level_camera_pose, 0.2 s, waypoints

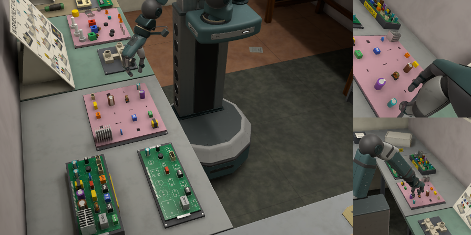R -159 820 1168, 7 99 -9, -79 0 -61, 13, tips 15 27 124, 16 67 125, 7 43 74. Base. Camera 909, 0 67 74, 100 0 0
R460705542507599491421500439013t500500500i500500500m500500500 B500500500

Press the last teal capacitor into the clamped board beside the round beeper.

R461708541507599491422500438014m499500500
